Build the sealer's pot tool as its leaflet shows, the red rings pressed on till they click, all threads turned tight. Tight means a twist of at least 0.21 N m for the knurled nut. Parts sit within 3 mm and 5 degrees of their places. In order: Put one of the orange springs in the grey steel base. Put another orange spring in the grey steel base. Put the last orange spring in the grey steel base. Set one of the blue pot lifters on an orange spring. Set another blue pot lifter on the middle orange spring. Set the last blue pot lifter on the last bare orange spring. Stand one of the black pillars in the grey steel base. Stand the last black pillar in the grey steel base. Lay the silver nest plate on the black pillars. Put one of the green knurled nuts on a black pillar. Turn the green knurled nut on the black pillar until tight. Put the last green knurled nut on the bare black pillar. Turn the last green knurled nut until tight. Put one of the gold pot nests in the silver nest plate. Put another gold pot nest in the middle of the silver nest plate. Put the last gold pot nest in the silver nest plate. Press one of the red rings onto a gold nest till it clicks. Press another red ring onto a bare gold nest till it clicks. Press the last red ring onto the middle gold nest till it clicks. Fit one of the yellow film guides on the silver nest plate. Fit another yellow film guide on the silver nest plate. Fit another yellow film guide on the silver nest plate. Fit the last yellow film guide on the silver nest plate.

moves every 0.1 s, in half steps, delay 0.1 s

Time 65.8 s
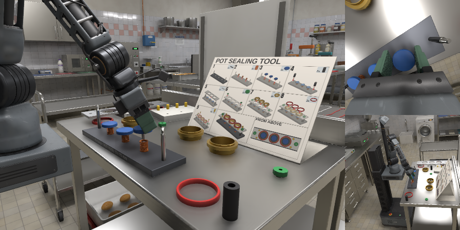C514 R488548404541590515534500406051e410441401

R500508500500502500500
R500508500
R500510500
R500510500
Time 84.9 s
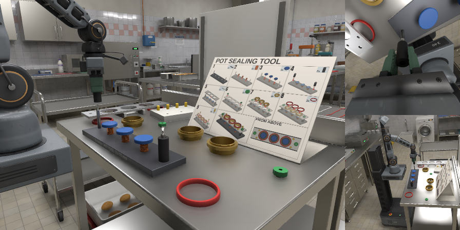C514 R437531456500600500534500406026e391439398

R500518500
R500524500
R500526500
R500524500
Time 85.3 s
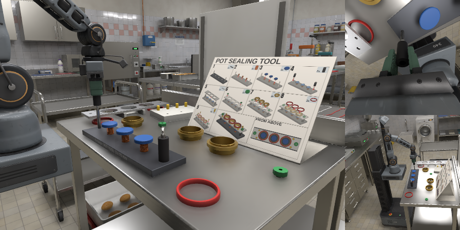C514 R436535456500600500534500406026e393439400

R500524500
R500526500
R500532500
R500540500
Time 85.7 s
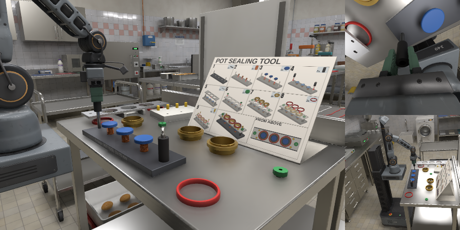C514 R437540456500600500534500406026e395439404

R500548500
R500550500
R500542500
R502532501
